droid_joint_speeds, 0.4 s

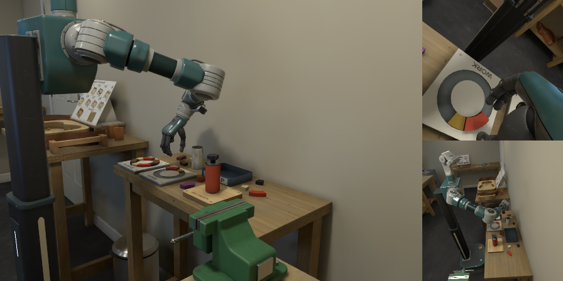R joints 68 33 -92 89 101 -86 -117, 436 -70 98, 12 4 -99, -98 18 -11, 40, tips 15 19 124, 24 74 126, 7 74 126, -10 41 64, -21 39 59. Torso joints 876. Camera -436 -1062 432, 72 66 -22, 68 -74 1

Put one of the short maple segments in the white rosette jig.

[-0.32, 0.85, 0.27, 0.64, -0.05, 1.26, 1.20, 0.57, 0.000, 0.000, 0.000, 0.000, 0.000, 0.000, 0.000, 0.000, 0.000, 0.000, -0.002, 0.004, 0.000, 0.000, 0.000, -0.003]
